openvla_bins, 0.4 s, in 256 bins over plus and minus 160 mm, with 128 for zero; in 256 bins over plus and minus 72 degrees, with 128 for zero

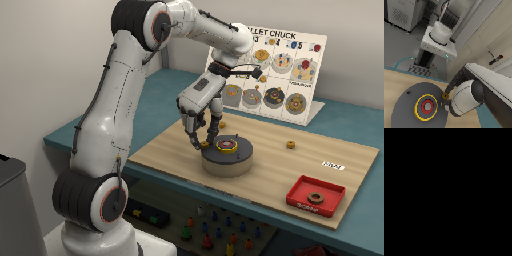R 33 37 1342, 6 88 48, -83 31 -46, 8, tips 22 46 177, 22 87 178, 9 64 89, -15 61 80, -31 59 73. Base. Camera 776, -6 -87 -49

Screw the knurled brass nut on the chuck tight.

128 128 128 128 128 128 26 127 117 130 126 139 130 128 128 128 128 128 128 128 128 128 128 128 128
